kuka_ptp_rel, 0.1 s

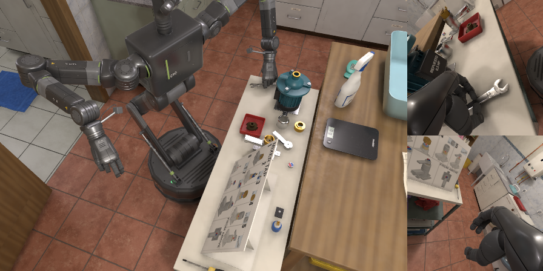R joints 73 131 -65 139 82 -48 28, 262 -471 1046, 11 -11 -99, 98 -16 12, 35, tips 15 22 125, 24 72 126, 6 72 125, -10 40 66, -21 39 60. L joints -6 112 -50 120 21 10 46, 246 408 802, -3 3 -100, -73 68 4, 2, tips 19 -34 106, 19 -57 109, 7 -45 63, -10 -43 56, -22 -42 51. Torso joints 283. Base. Camera 876 -569 1976, -44 37 -82, 69 72 -4

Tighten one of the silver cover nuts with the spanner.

R: GRIP(35.6)
L: PTP_REL {A1 0.19, A2 0.38, A3 -0.11, A4 0.20, A5 0.12, A6 0.14, A7 0.07}
L: GRIP(0.0)
